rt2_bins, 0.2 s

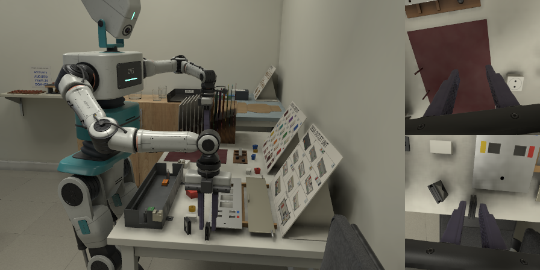R 573 -367 43, 0 0 -100, 99 13 0, 25. L 375 326 150, 0 0 -100, 19 -98 0, 50. Base. Camera 822 -1288 579, -27 93 -26, 96 28 1

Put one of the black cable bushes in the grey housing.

0 128 128 128 128 128 130 255 128 128 128 128 128 128 156 128 128 128
